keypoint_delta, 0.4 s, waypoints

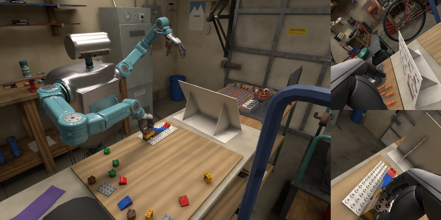R -102 580 899, 0 100 2, 65 -1 76, 25, tips 15 27 124, 23 67 125, 6 67 124. L 65 250 1311, 0 100 0, -88 1 47, 96, tips 15 12 123, 21 -106 124, 4 -106 125. Base. Camera 657, 0 45 89, 100 -1 0

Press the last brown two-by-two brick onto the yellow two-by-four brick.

R501500499496500497502501503t500499500i500501500m500501500 L502500500499501499499501499 B500500500
